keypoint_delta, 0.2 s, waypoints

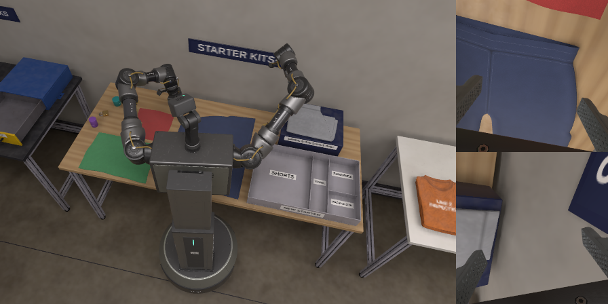R 393 1239 1466, 19 85 50, -30 -43 85, 110. L -233 1479 1381, 18 98 -8, 21 5 98, 110. Base. Camera 1681, 4 81 58, 100 -5 0

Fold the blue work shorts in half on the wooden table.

R500500500 L501499506473500513474507512 B500500500
